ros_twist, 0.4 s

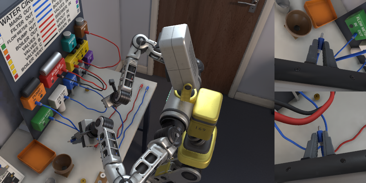R 446 -6 106, 62 -34 -71, -47 -88 0, 13. L 448 313 174, 68 15 -72, 55 -75 36, 13. Base. Camera -33 853 1265, 22 -63 -75, -94 -35 2

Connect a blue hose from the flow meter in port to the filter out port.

right_twist: {linear: {x: 0.105, y: 0.199, z: 0.023}, angular: {x: 0.01, y: -0.02, z: 0.48}}
right_gripper: {position: 0.000}
left_twist: {linear: {x: 0.140, y: 0.011, z: -0.019}, angular: {x: -0.36, y: -0.19, z: -0.59}}
left_gripper: {position: 0.000}
cmd_vel: {linear: {x: 0.000, y: 0.000}, angular: {z: 0.000}}
